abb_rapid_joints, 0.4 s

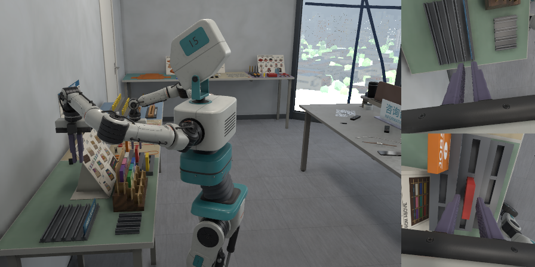R joints 104 35 -122 66 -69 73 -90, 580 -298 131, 0 0 -100, -90 -43 0, 33. L joints 127 61 -111 93 108 -101 -35, 451 370 322, 1 -1 -100, -91 -42 -1, 14. Torso joints 393. Base. Camera -471 1466 864, 33 -89 -31, -94 -34 0
T_ROB_R: MoveAbsJ [103.6,34.6,-122.1,65.9,-69.0,73.2,-90.4], vmax, fine, tool0;
T_ROB_R: g_MoveTo 33.0;
T_ROB_L: MoveAbsJ [127.5,61.0,-110.6,92.7,108.2,-101.2,-34.9], vmax, fine, tool0;
T_ROB_L: g_MoveTo 13.7;
Set_torso [393.4];
Set_base [0.0,0.0,0.0];

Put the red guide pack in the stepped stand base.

T_ROB_R: g_MoveTo 0.0;
